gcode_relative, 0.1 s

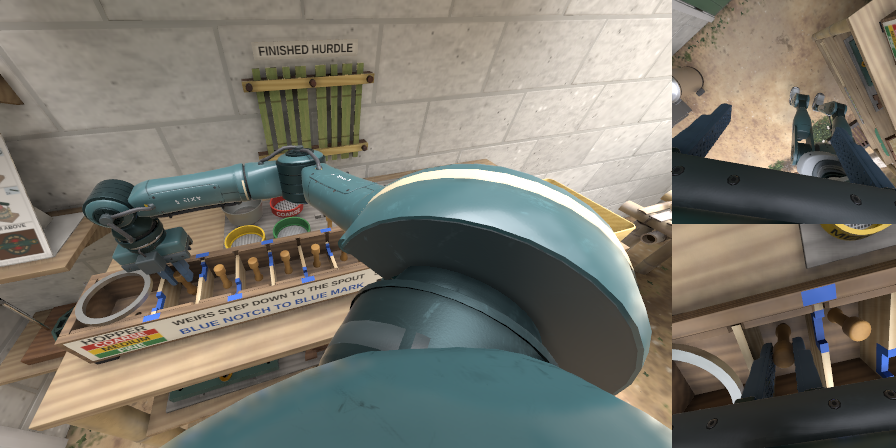R 527 -169 100, -2 -7 -100, -68 -73 6, 20. L 347 316 466, 0 0 -100, 0 -100 0, 110. Base. Head -59 42. Camera 72 -72 542, 38 -64 -67, -86 -51 0

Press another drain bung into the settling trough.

T1 G91 G1 X-0.3 Y-0.6 Z-0.2 A0.3 B-0.1 C0.0 S0.0
